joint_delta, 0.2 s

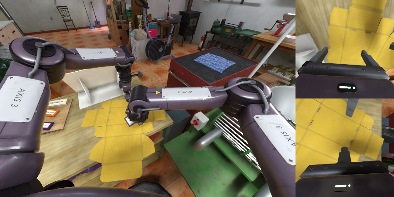R joints 91 1 -98 98 -71 -28 137, 457 128 100, 44 21 -87, 68 -71 18, 0. L joints 110 21 -129 66 -68 31 -117, 609 210 118, -2 -2 -100, -95 -32 2, 110. Torso joints 733. Base. Head 9 46. Camera 136 14 605, 69 10 -72, 15 -99 0

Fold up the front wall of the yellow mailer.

R500500500500499500501501 L501501500502500499500500
